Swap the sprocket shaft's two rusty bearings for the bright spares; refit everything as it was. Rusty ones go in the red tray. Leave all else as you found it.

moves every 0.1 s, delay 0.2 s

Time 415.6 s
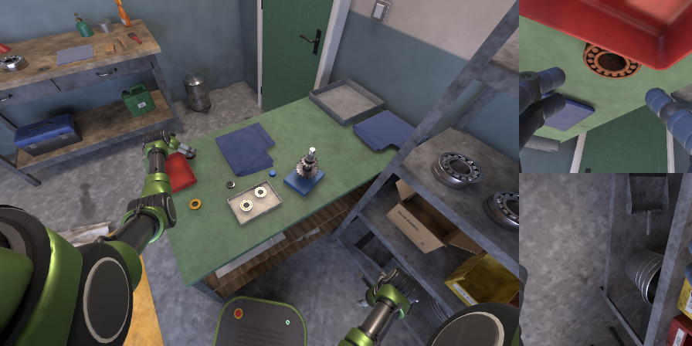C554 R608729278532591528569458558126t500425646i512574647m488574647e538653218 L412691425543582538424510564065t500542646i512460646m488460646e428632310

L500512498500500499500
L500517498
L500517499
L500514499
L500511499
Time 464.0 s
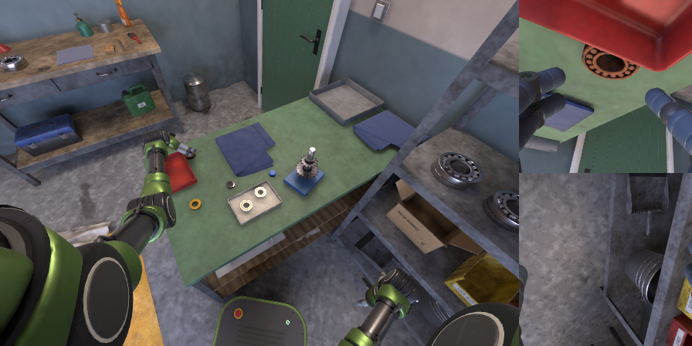C554 R608729278532591528569458558126t500425646i512574647m488574647e538653218 L412691425543582538424511564064t500542646i512460646m488460646e427631311

L501516499
L501514499
L500512499
hold
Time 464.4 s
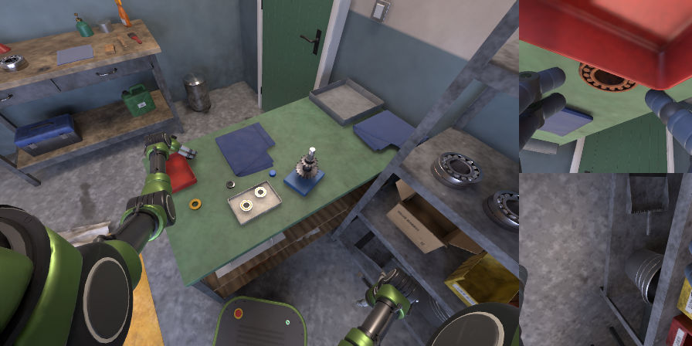C554 R608729278532591528569458558126t500425646i512574647m488574647e538653218 L412697425543582538424511564064t500542646i512460646m488460646e427630312

hold
hold
hold
L501491499
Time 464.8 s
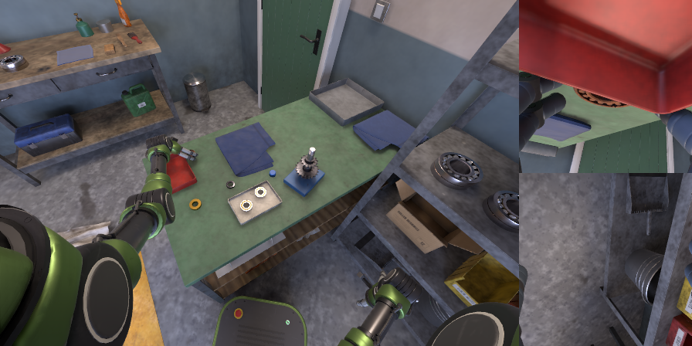C554 R608729278532591528569458558126t500425646i512574647m488574647e538653218 L412699425543582538424511564064t500542646i512460646m488460646e427629312

L501483499
L501477499
L501477498
L500483499
L500490499
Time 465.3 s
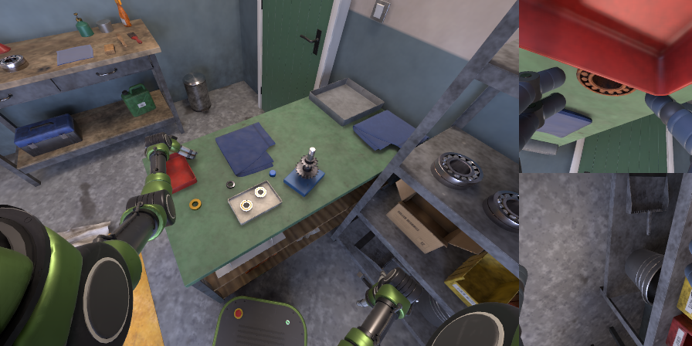C554 R608729278532591528569458558126t500425646i512574647m488574647e538653217 L413694425543582538424511564064t500542646i512460646m488460646e428631311

hold
hold
hold
L500505499
